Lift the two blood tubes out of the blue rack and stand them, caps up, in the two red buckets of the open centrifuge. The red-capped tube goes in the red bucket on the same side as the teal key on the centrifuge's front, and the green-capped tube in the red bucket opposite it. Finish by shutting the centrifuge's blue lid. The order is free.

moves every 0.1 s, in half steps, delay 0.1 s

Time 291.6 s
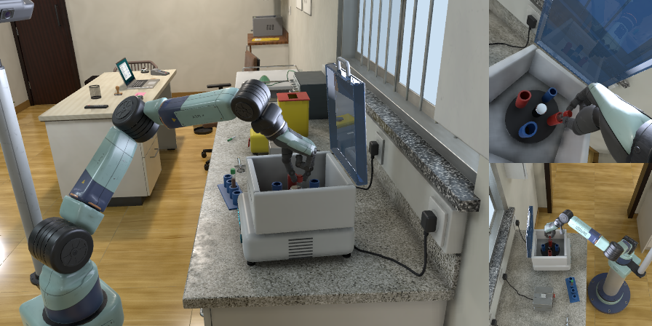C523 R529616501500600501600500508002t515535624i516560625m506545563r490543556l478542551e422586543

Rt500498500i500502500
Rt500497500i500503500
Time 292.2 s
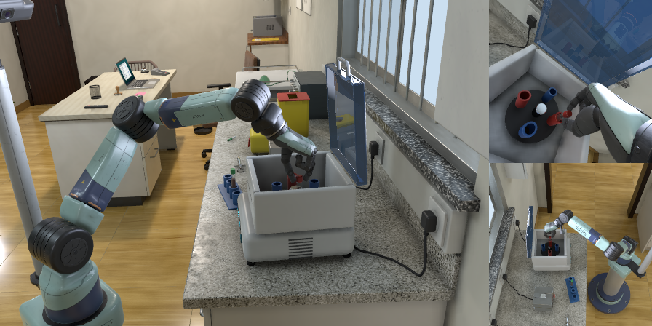C523 R529616501500600501600500508007t515532625i516564625m506545563r490543556l478542551e422586543

Rm500499508r500498506l500498503
Ri499500500m500500505r500500502l501498505
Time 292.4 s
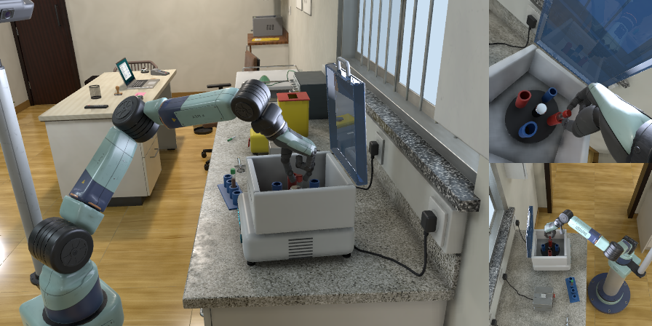C523 R529616501500600501600500508008t515531625i516563625m507544565r490541559l478541553e422586543

Rm500501504r500500502
Rr500500502l501499504
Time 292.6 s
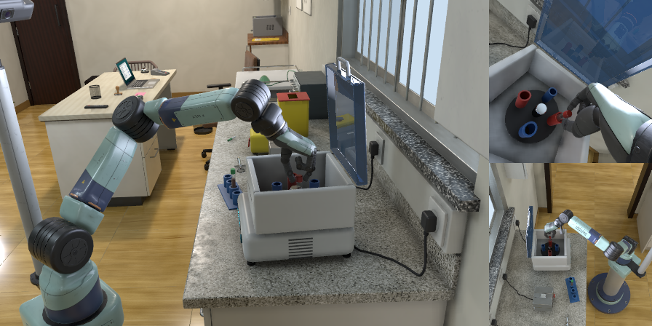C523 R529616501500600501600500508008t515530625i515563625m507544570r490540562l478540556e422586543

R500496500t500497500i500503500l500500502
R498474505m500500502r500500502l500500501
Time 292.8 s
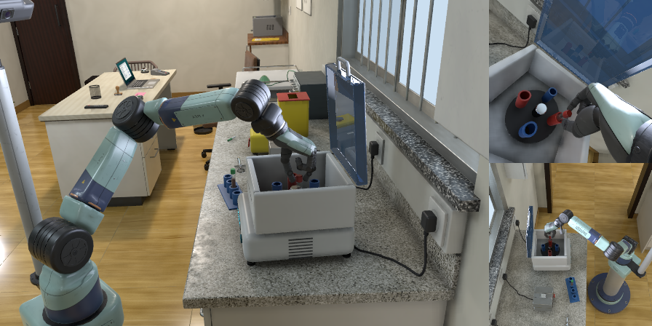C523 R529616501500600501600500508008t515530625i515563625m507544572r490540563l479539558e422586543

R492452513r500500502
R475442541r500500502
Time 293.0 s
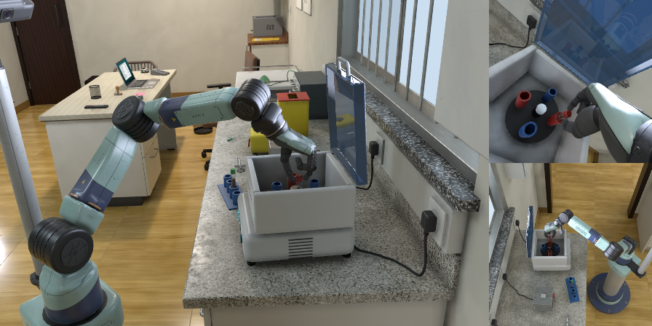C523 R529615501500600501600500508011t515528625i515565625m507544573r490540564l479539559e422586542

R456450571e447494530
R438470599e427504552
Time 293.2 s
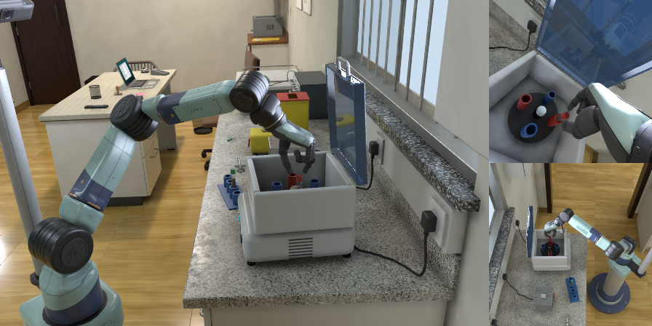C523 R528610503500600501600499508012t515527624i515566625m507544574r490540565l479539559e420585542

R430490613e416514562
R428502618e410520562
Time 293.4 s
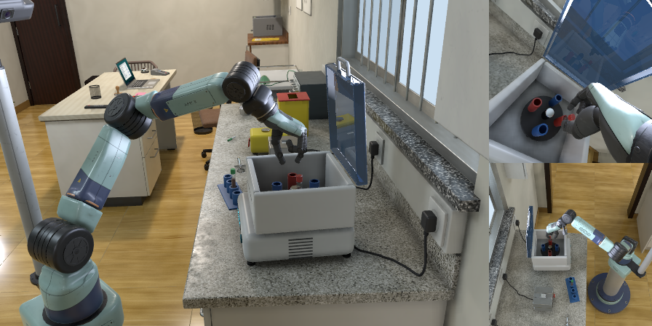C523 R523606511501600501600499508012t515528624i515566625m507544574r490540566l479539559e414585546

R428506618e410524558
R428508618e412528555
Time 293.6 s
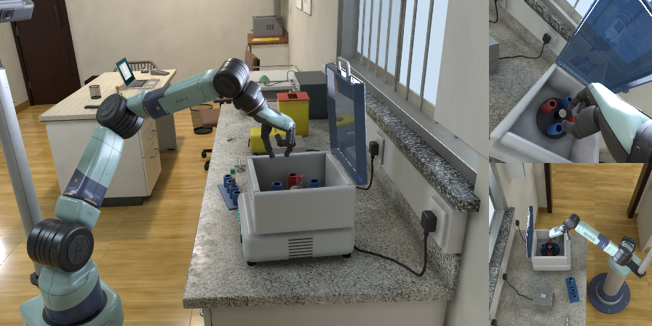C523 R517606521501600501600499508012t515527624i515566625m507544574r490540566l479539559e407586552

R426508618e414532550
R427508620e416536545
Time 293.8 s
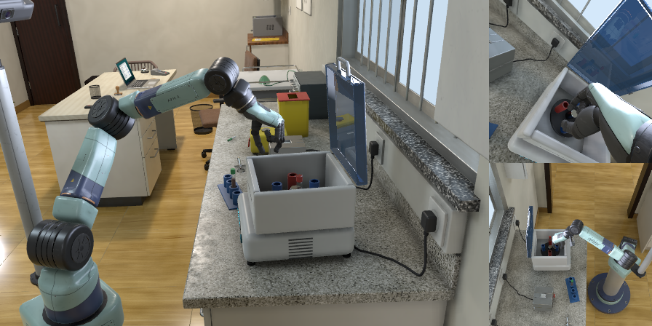C523 R511607531501600501600499508012t515527624i515566625m507544574r490540566l479539559e399589557

R427508620e419536540
R428512618499500503500e424538536
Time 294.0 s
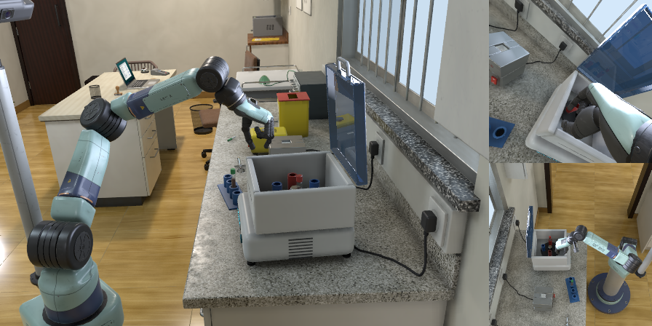C523 R504607542501600500600499508012t515527624i515566625m507544574r490540566l479539559e392592561

R427516616e427542533
R432534612e429548532
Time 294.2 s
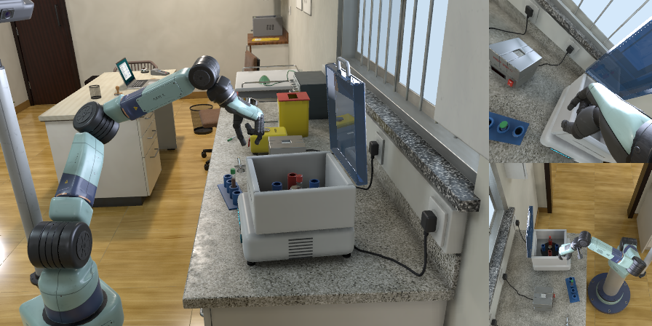C523 R498608552501600500600499508012t515527624i515566625m507544574r490540566l479539559e385595564

R438554604e431554532
R450578580e438556529
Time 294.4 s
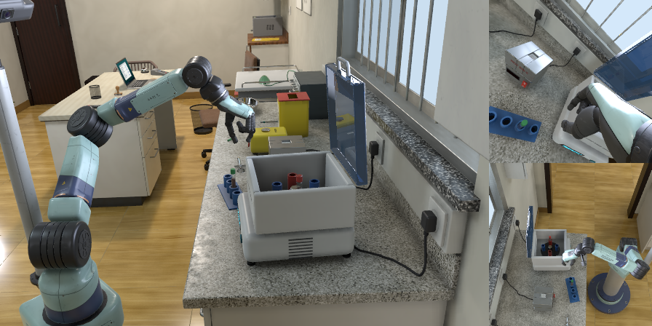C523 R492610562500600500600500508012t515527624i515566625m507544574r490540566l479539559e379599567

R465590555e448556525
R479586531e463546520
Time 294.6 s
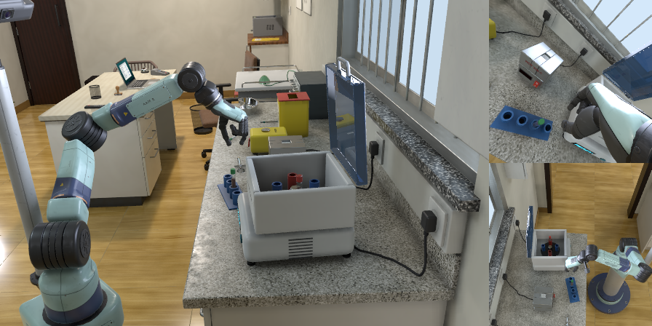C523 R487616570500600500600500508012t515527624i515566625m507544574r490540566l479539559e373604570

R491570516e476536515
R498544505
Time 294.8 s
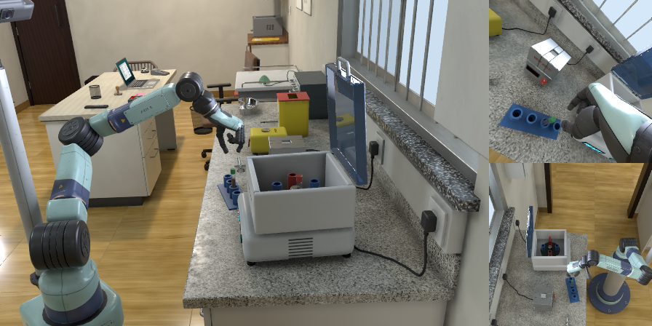C523 R485624573500600500600500508012t515527624i515566625m507544574r490540566l479539559e369608572

hold
hold
